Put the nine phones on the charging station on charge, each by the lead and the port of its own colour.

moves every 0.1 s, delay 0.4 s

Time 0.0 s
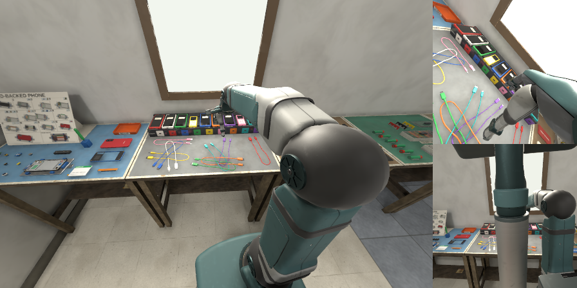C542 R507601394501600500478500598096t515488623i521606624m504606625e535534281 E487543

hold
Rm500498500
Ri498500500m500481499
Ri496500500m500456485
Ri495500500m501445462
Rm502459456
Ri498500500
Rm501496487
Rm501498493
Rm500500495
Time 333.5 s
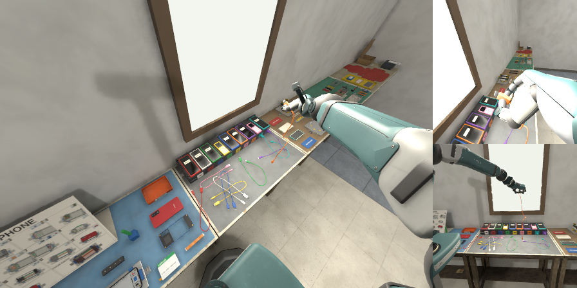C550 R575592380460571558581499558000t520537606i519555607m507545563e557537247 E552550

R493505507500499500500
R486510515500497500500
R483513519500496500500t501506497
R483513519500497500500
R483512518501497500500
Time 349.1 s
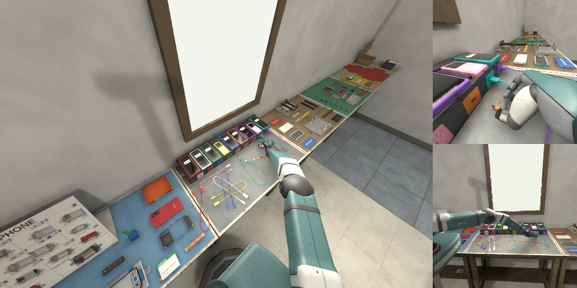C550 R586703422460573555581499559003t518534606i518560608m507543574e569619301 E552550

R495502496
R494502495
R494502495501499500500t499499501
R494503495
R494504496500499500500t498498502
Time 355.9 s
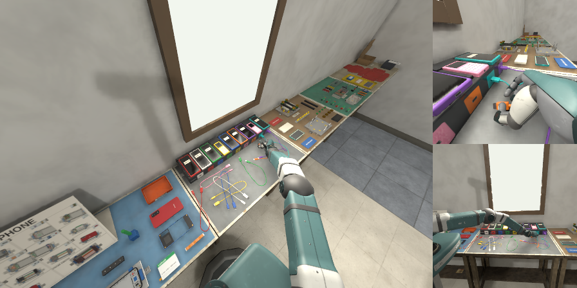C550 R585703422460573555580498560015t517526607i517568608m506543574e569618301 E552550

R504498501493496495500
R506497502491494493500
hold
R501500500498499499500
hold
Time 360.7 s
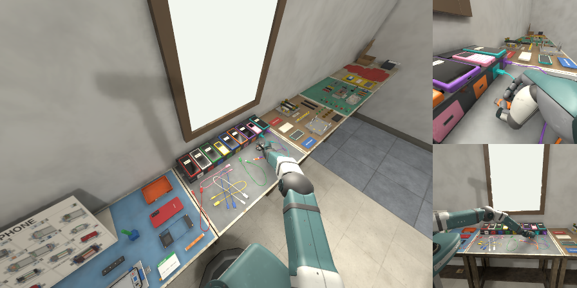C550 R580705418460578549577498564000t518536607i518558608m506543574e567615302 E552550

R500505499
R499505499499500500500
R499505499
Rt497497502
hold
Rt497496502
R500500500
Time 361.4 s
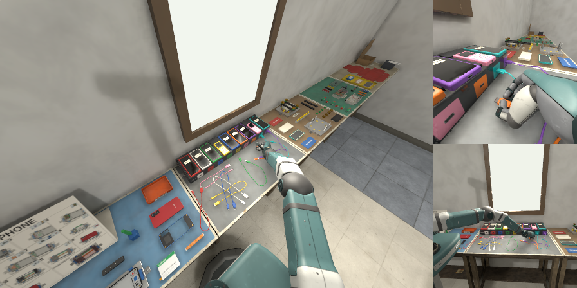C550 R579706418460578549577499564000t518537606i518558607m506543574e567615302 E552550

Ri500500501
Rt497496502
R500502500
R500500500
hold
Rt499498501
hold
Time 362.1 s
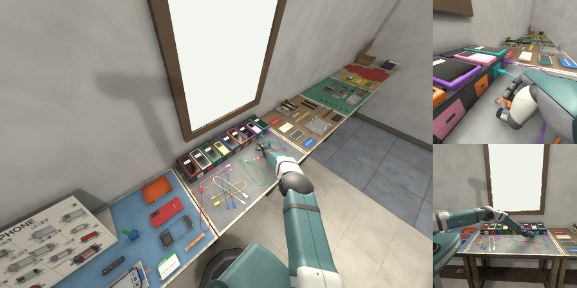C550 R579705418460578549576499564000t517535607i518558608m506543574e567615302 E552550

R500500500t500499501
hold
Rt501500501
Rt501500500
hold
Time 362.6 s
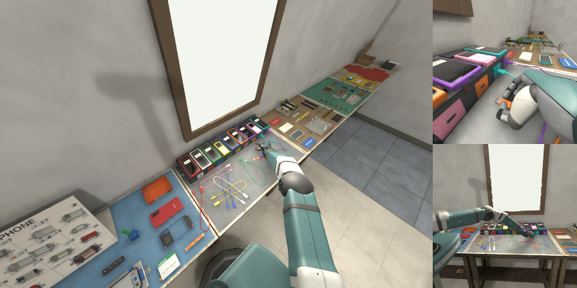C550 R579705418460578549576499564001t516534607i518558608m506543574e567614302 E552550

Rt501497499i500503499
hold
Rt500499500
hold
R500502500t500501500
R500506499
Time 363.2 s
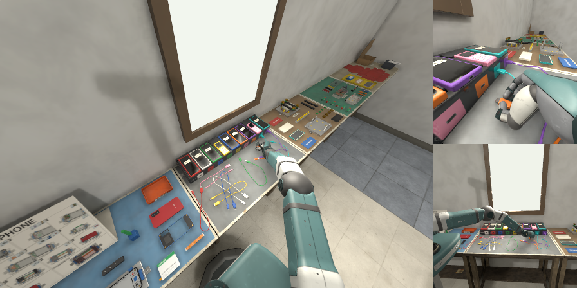C550 R579705418460578549576499564005t518532607i518560607m506543574e567614302 E552550

R501509498
R501508499
R500507499i499502503
hold
Ri498503504
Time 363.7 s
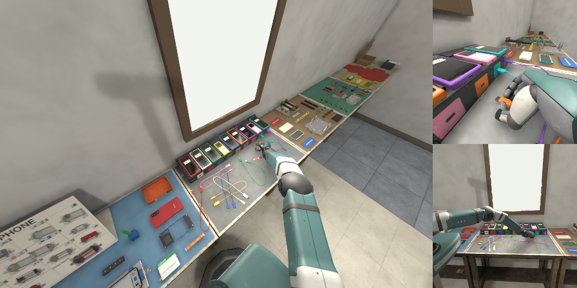C550 R579706418460578549576498564004t518533607i519559606m506543574e567616302 E552550

R499507499t500501499
Ri498504504
Ri498504505
Ri498505505
Ri498505505
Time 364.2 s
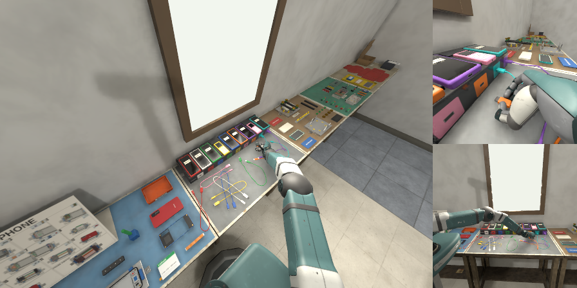C550 R580706418461578549576498564004t518533607i519559606m506543574e567616302 E552550

Ri499503503
Rt500506497i500497500m500500498
Rt501511495i501492497m500500497
Rt501515492i502489495m500500497
Rm500500498
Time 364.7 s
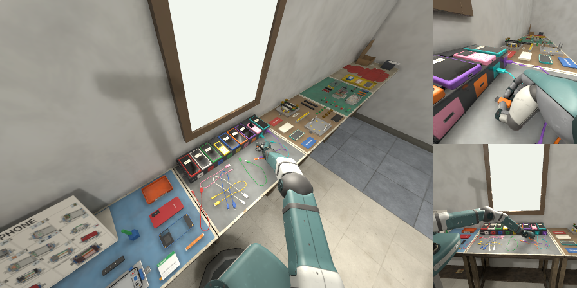C550 R580706418461578549576498564003t518533606i518559606m506543574e567616302 E552550

Rt500509495i500498500
Rt500499500i499506504m500500502
Rt499494502i498510506
Rt500493503i498511507
Ri497512507m500500502
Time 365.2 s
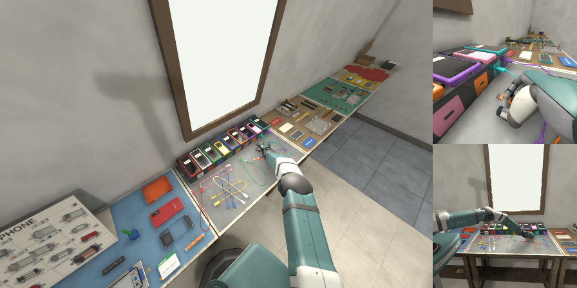C550 R580707418461578549576498564000t518539604i520551601m506543571e567616302 E552550

Ri497512507
R500507501t500499500i497512507
R501509501i497511507
Ri497510507
Ri497510507
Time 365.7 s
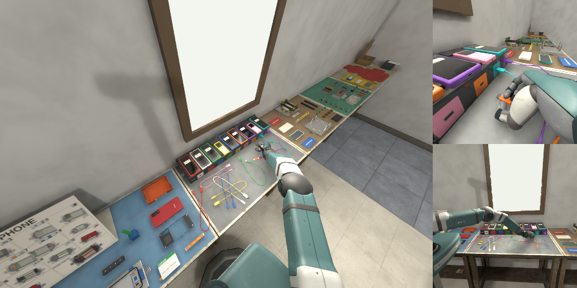C550 R580706418461578549576498564004t518532607i519558605m506543574e567616302 E552550

hold
hold
R498506500i498510506
R499501500
R499497500i498510506
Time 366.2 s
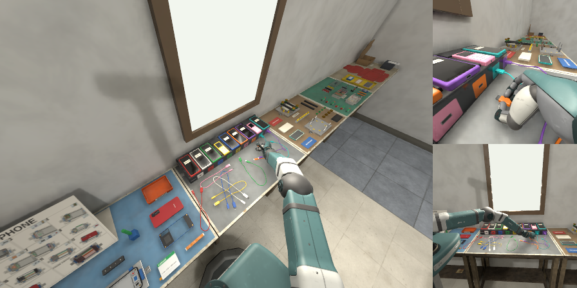C550 R581706419461578550577497564005t518532606i518561607m506543574e568616303 E552550

R500494501499501501500i498507505
R502490503499501501500i501496498
R505490503i502492495
R508494506500501500500i502492495
R510498508500501500500
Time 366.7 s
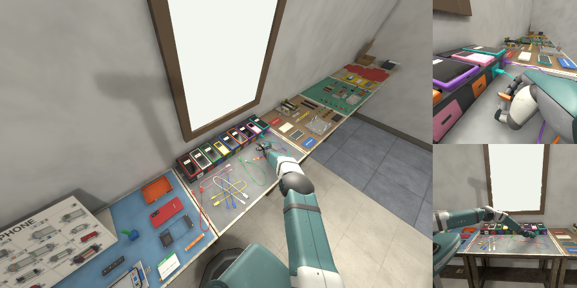C550 R581704418460578549577499564010t518532606i516571613m506543574e568614302 E552550

R507500506
hold
R501500500
hold
hold
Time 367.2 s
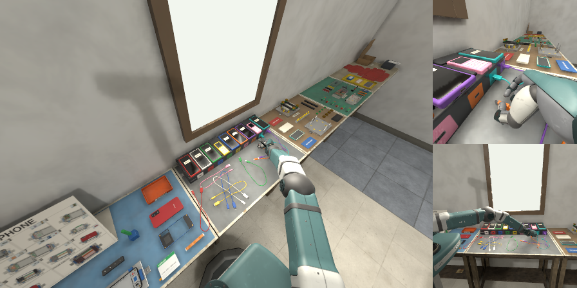C550 R584702421461578549578500563006t518532606i518562608m506543574e569617301 E552550

hold
R504500502501501501500
R507501505
R507503505501501500500
R505504504
R502504501
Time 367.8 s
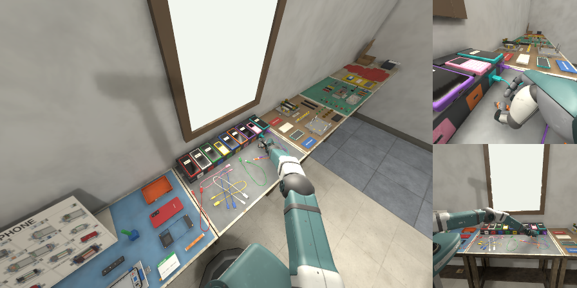C550 R585702421461578549578500562006t518532606i518562608m506543574e569618301 E552550

R500503499
R497502497
R495502495500499500500
R494502495t499500500
R494502495500499500500
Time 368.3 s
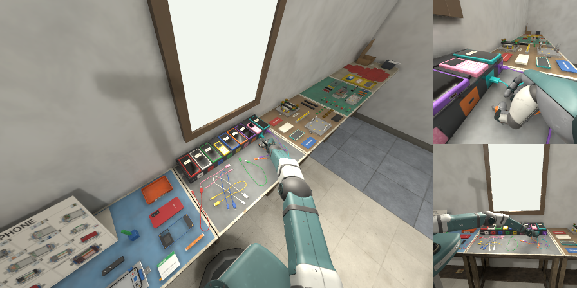C550 R587703423462577550579499562006t518532606i518562608m506543574e570622301 E552550

R494503496
R495504496t499498501
R496504497500499500500t498497502
R496504498
R497505498t497496503
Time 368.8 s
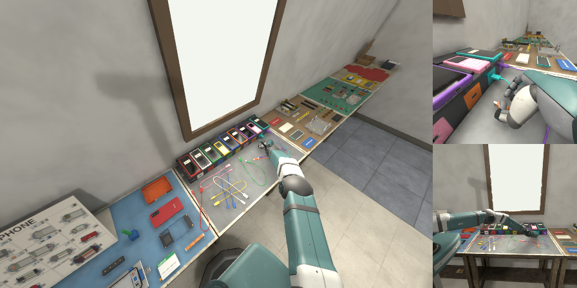C550 R584704421461577550578499562003t519534605i518562608m506543574e569618302 E552550

R497505498
hold
hold
Rt501502499
hold
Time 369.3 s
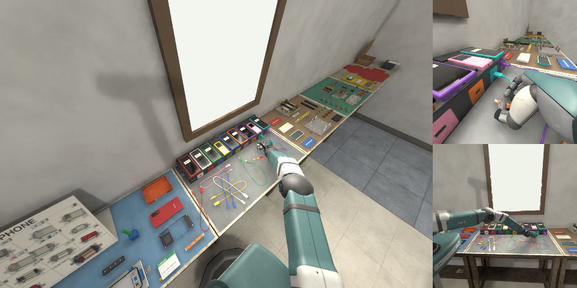C550 R583705420461577550578499563007t517531607i518562608m506543574e568617302 E552550

hold
R500496499
R499493499
R499491499500499499500
R499492500
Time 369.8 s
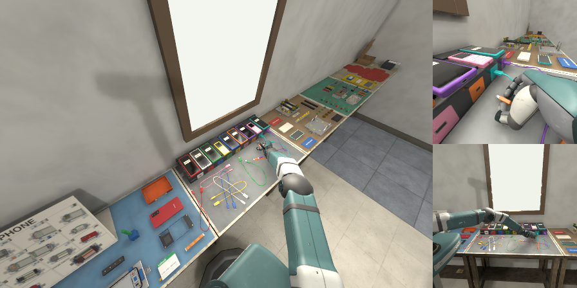C550 R582705419461577550578499563006t517532607i518562608m506543574e568617302 E552550

R500494500
hold
hold
hold
R504500502t501502499i500497499
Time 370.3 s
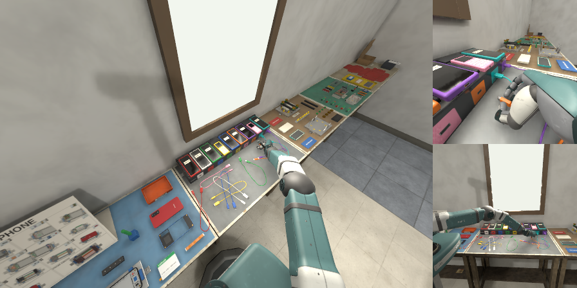C550 R582702419461578549577498564006t517532607i518562608m506543574e568613302 E552550

R507500505500501500500t502510495i502490495m500500498
R509501507t501503498i501496498m500500499
R509501507500501500500t501512494i502489494m500500498
R509500507500501500500t499498501i499500501m500500501
R509500506500501501500t501507497i501492497m500500499
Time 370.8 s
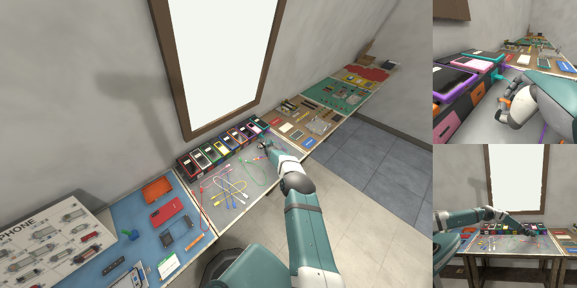C550 R584702420461578550577498563000t518537604i519556605m507543573e568615302 E552550

R506500504t499495503i499503504m500500501
R503500501i499505503m500500501
R501500500500500500500t499496503i499506503
hold
hold
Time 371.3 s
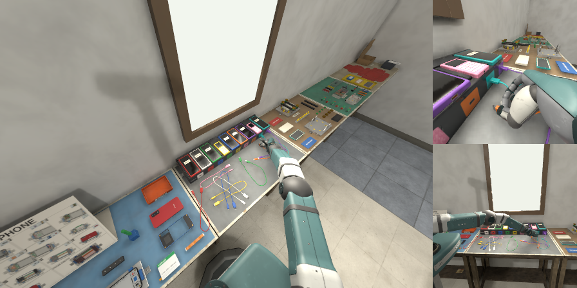C550 R587702423462578550579499562000t518540603i519552605m507543573e570622301 E552550

hold
R500503499
R500505499
R498505498
R496502497
R495501495
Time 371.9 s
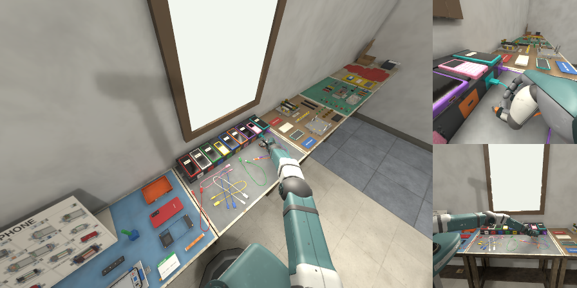C550 R587702424462578550579499562000t517536606i519558608m507543574e570623301 E552550

R494501495500499500500
R494502495t500498501
R494503495t499498501
R494504495500499500500t499498501
R494502496
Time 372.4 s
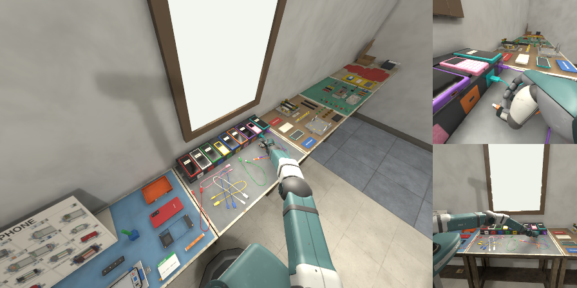C550 R586703422462578550578499562000t518538606i519558608m507543574e569620301 E552550

R495502497t500501500
R496503497t500501499
R497503498
R498504499
Rt500499501
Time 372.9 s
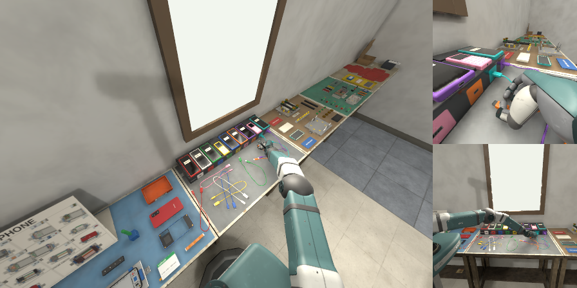C550 R583705420461578549577499563000t518535607i519558608m507543574e568617302 E552550

R499503499
Rt499498502
hold
Rt498497502
hold
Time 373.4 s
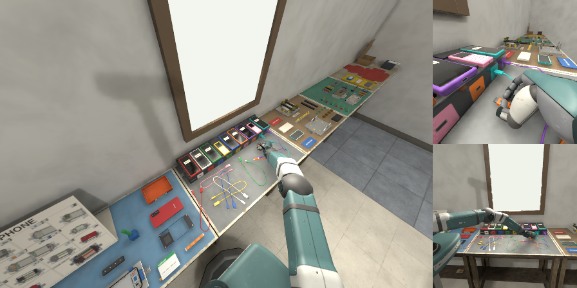C550 R582706419461577550577499563000t519538605i519558608m507543574e568617302 E552550

hold
R500504499500499499500t498497503
Rt498496503
R499505498
Rt497496503
hold
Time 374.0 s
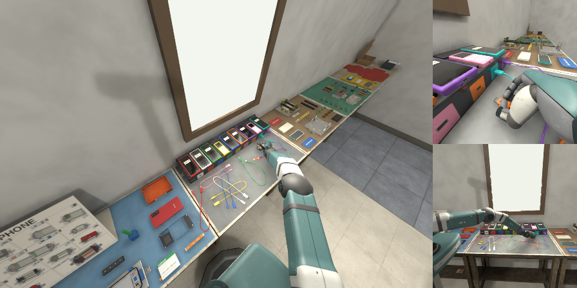C550 R582706419461578550577498564000t518537605i519558608m507543574e568617302 E552550

Rt497495503
Ri500499500
R500500500500500500500t496495503
hold
hold
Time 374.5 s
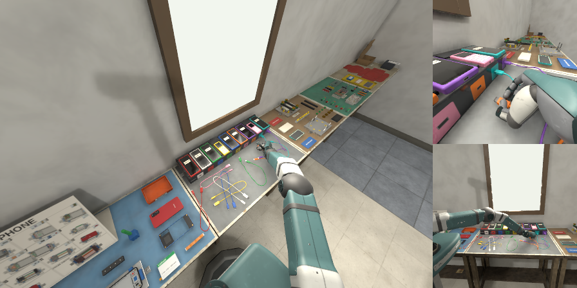C550 R581706419461578550577498564000t519537606i518559608m507543574e568617302 E552550

hold
R500503500
R500500500
hold
Rt499498501
Rt500499501
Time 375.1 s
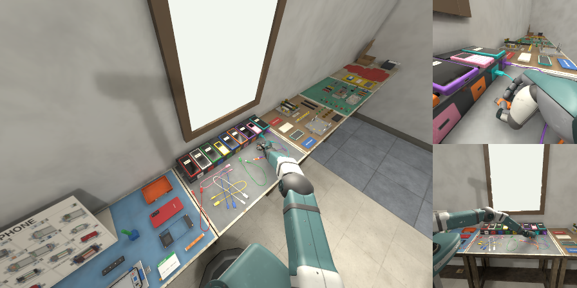C550 R581705419461578550577498564000t516535607i518558608m507543574e568616302 E552550

R500500500t501499500
Rt501500500
hold
Rt501501499
Rt501502499
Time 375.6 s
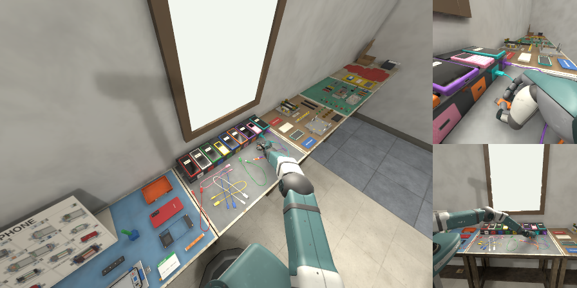C550 R581705419461578550577498564001t516534608i518558608m507543574e568616302 E552550

Rt501499499i500503500
hold
hold
hold
R500502500
